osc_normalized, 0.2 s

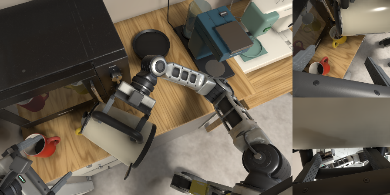R 449 -165 252, 14 97 -21, -95 7 -30, 92. L 565 -28 279, 0 -58 -81, -85 43 -31, 110. Camera 332 -82 790, 13 -34 -93, -93 -38 1

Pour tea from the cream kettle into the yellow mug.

[0.008, 0.005, 0.004, -0.004, 0.022, 0.000, -1.00, 0.000, 0.000, 0.000, 0.000, 0.000, 0.000, -1.00]
